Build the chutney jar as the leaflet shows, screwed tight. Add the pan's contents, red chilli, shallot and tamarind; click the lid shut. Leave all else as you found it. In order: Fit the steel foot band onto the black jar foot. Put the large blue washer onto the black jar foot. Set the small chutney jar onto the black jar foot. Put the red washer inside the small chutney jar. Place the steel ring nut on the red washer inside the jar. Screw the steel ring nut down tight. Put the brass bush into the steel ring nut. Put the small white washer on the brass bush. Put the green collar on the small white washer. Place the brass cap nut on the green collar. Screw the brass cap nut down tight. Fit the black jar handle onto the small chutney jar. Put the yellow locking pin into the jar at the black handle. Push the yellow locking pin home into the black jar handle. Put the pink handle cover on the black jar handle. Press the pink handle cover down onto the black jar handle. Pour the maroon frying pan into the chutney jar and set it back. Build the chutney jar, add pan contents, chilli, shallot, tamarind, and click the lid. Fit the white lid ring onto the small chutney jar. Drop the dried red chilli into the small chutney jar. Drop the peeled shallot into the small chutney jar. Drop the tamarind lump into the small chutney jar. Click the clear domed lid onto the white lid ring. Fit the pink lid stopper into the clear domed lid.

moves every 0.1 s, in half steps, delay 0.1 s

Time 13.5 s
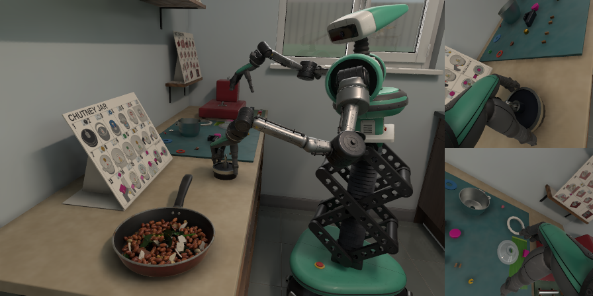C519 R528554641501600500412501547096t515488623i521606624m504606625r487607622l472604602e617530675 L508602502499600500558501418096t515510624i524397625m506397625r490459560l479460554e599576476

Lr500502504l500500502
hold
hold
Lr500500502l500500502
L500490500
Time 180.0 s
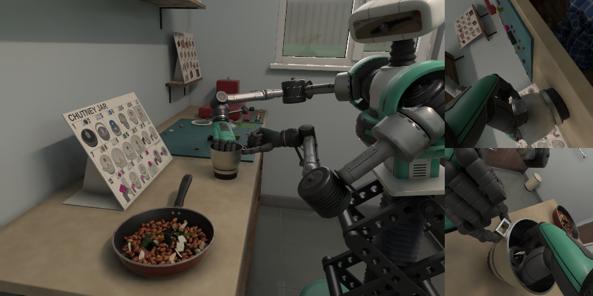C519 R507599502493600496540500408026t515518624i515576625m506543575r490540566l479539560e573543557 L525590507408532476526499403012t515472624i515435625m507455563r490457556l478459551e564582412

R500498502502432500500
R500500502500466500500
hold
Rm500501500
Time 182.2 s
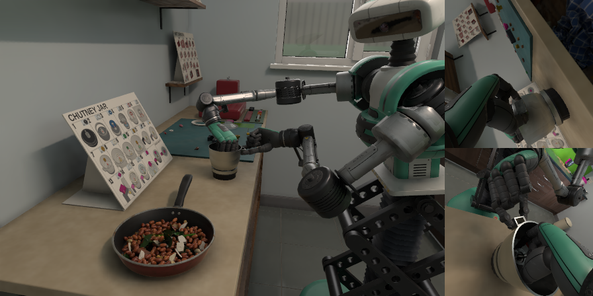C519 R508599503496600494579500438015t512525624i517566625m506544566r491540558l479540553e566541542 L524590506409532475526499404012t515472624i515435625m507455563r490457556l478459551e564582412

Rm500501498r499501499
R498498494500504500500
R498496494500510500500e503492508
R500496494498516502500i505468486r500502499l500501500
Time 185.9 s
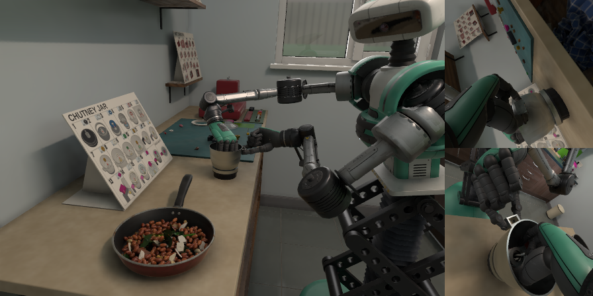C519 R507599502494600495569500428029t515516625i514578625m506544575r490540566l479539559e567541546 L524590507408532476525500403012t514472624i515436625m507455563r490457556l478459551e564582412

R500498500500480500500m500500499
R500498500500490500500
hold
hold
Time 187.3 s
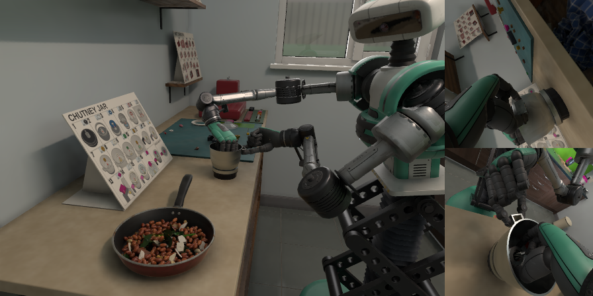C519 R507599502494600494578501438019t515523625i515571626m506543574r490540566l479539560e565541542 L524590507408532476525500403012t514472624i515436625m507455563r490457556l478459551e564582412

Ri500499500
Rt501515496i502486496m500500499r500500499l500500499
Rt503529490i504473490m500500497r500500497l501500497
Rt503533488i504469488
Rt502526491i503475491m500500497r500500497l501501497
Rt502518495i503482495m500500497r500500497l501500497 Lt506464484
Rt502520494i503481494m500500497l500500498
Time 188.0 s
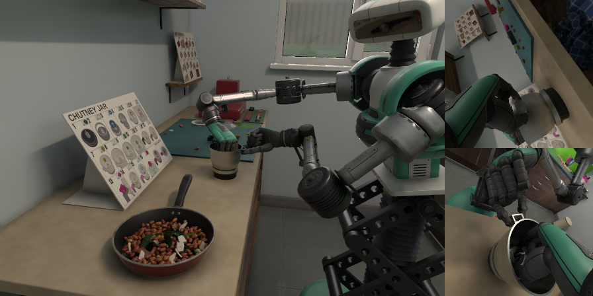C519 R507599502494600494579501438016t515525624i515569625m507544570r490540562l479540556e565541542 L524590507408532476525500403012t514472624i515436625m507455563r490457556l478459551e564582412

R500498500t502517496i503484496m500500497r500500497l500500498
Ri502484496m500500497l500500498
Rm500500497r500501497l500501498
Rm500500497l500501498
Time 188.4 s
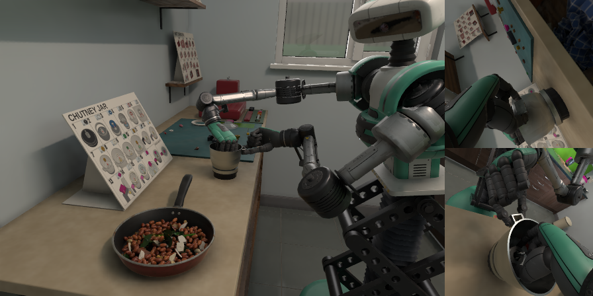C519 R507599502494600494579501438017t515524624i515570625m507544566r491540559l479540553e565541542 L524590507408532476525500403012t514472624i515436625m507455563r490457556l478459551e564582412

hold
Rm500501498r499501499l500501499
hold
hold
Rr500501499l500501499
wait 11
R500498500500506500500
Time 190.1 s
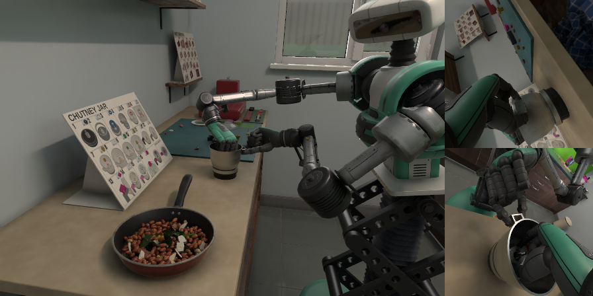C519 R507599502494600494579501438017t515524624i515570625m507545563r490542556l478542551e565541542 L524590507408532476525500403012t514472624i515436625m507455563r490457556l478459551e564582412

R500498500500514500500
R502498500500520500500t502519495i503482495r500501500
R502498500500520500500t502523493i503478493
R502498500500520500500t504526491i503475491
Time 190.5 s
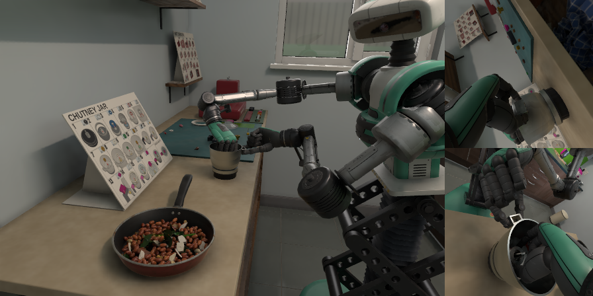C519 R507599502494600495572501430017t513524624i516569625m507545563r490543556l478542551e567541545 L524590507408532476525500403012t514472624i515436625m507455563r490457556l478459551e564582412

R500498498498516500500t506530490i504471490
R500498498498510500500t508533488i505469488
Rt508537485i505466485
R502498500t508537485
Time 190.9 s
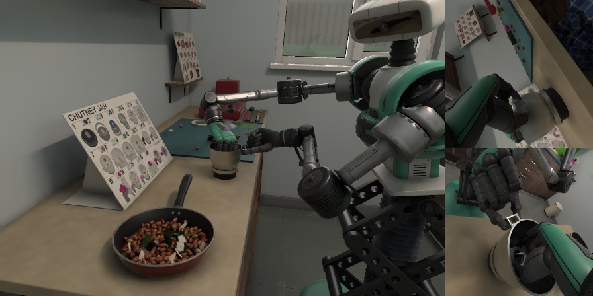C519 R507599502493600495565500424017t512524624i517568625m507545563r490543556l478542551e568542548 L524590507408532476525500403012t514472624i515436625m507455563r490457556l478459551e564582412

hold
Rt508533488i502470488
R502498500500502500500t507525492i500477492m500501499r500501499
R500498500500508500500t507519495i501483495
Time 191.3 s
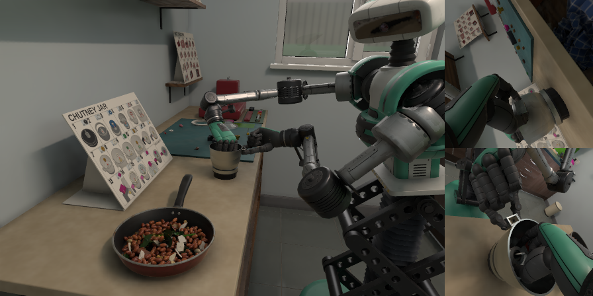C519 R507599502493600495565500424017t513524624i514568625m507545563r490543556l478542551e568542549 L524590507408532476525499403012t514472624i515436625m507455563r490457556l478459551e564582412

R500498500500514500500t507523493i504480494e507494515
R500498500500518500500t507527491i503476492
R502498500500522500500t507531489i503473490
R502498500500520500500t508534487i504469488r499500500 Lt507463483i507533484
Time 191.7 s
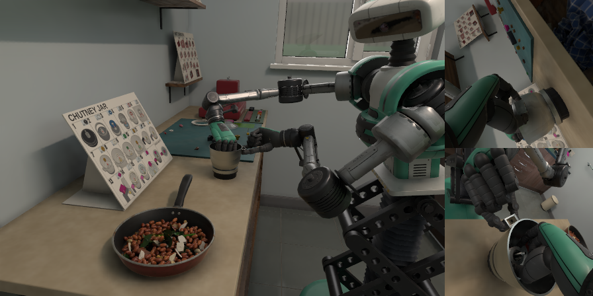C519 R507599502493600496557500418018t514524624i516569625m507546562r490544555l478542551e569541551 L524590507408532476525500403012t514473624i515436625m507455563r490457556l478459551e564582412

R502498498500516502500t508537485i505466486
R500498498500510502500t509537485
Ri506467486
hold
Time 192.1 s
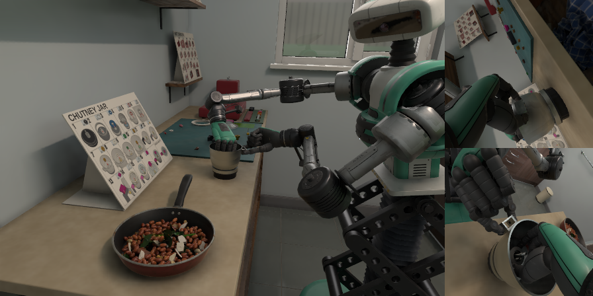C519 R507599502492600496549501413017t513524624i515568625m507546562r489544555l478542551e571542555 L524590507408532476525499403012t515473624i515436625m507455563r490457556l478459551e564582412

hold
R502498500500508500500
R502498500500514500500
R502500500500520500500
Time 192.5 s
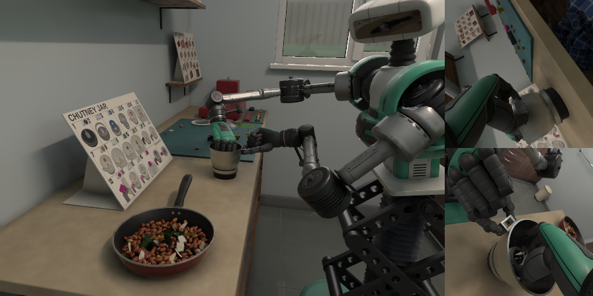C519 R507599502492600497546501411017t513525624i517568625m507546562r489544555l478542551e572542555 L524590507408532476525499403012t515473624i515436625m507455563r490457556l478459551e564582412

R502498500500522500500
R502498500500520500500t511537484
R500498498500518500500
hold
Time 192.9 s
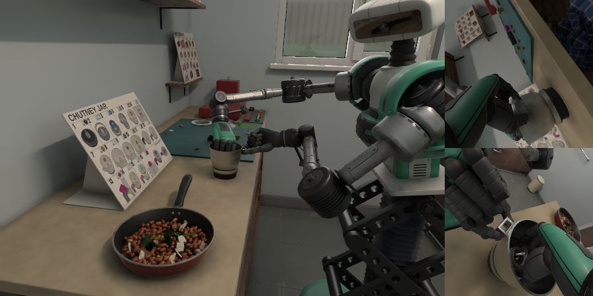C519 R507599502492600498533501406017t512525624i518568625m507546562r489544555l478542551e574542559 L525590507408532476525499403012t515473624i515436625m507455563r490457556l478459551e564582412

Rt513537485
hold
hold
R502500500500508500500
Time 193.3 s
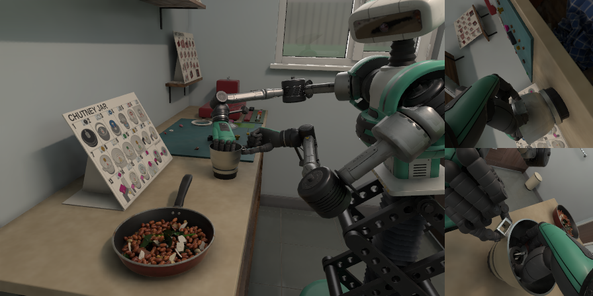C519 R507599502492600498531501405017t513525624i518568625m507546562r489544555l478542551e575543560 L525590507408532476525499403012t515473624i515436625m507455563r490457556l478459551e564582412

R502500500500516500500t513538484
R502500500500520500500
R502500500500522500500e514492519
R502500498500522500500
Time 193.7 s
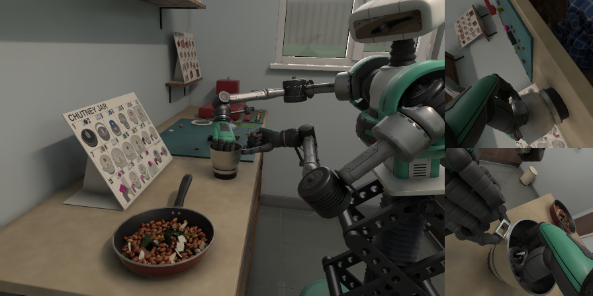C519 R507599502491600499521501402017t513525624i518568625m507546562r489544555l478542551e576543562 L525590507408532476525499403012t515473624i515436625m507455563r490457556l478459551e564582412

R502498498500520500500
Rt516538484 Li506532485
R500500500500506500500
hold
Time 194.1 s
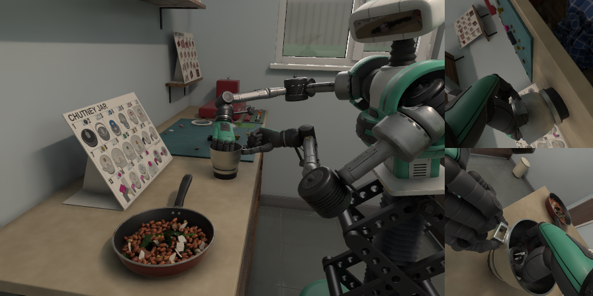C519 R507599502491600500512501401017t513524624i518568625m507546562r489544555l478542551e578542564 L525590507408532476525499403013t515473624i516437625m507455563r490457556l478459551e564582412

hold
R502498500500508500500
R502500500500514500500
R502500500500516500500
